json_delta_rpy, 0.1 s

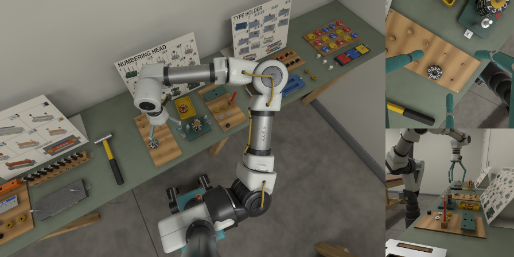R 442 3 150, 0 -1 -100, -99 -15 0, 108, tips 0 -60 200, 51 29 199, -55 32 200. Camera 142 -26 869, 34 -13 -93, -35 -94 0

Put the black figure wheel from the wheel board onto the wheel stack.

{"arm": {"position": {"x": -0.4, "y": 17.5, "z": -6.4}, "grip": 0.50, "thumb": {"thumb_x": 0.0, "thumb_y": 3.8, "thumb_z": 0.0}, "index": {"index_x": -2.8, "index_y": -2.0, "index_z": 0.0}, "middle": {"middle_x": 3.9, "middle_y": -2.7, "middle_z": 0.0}}}
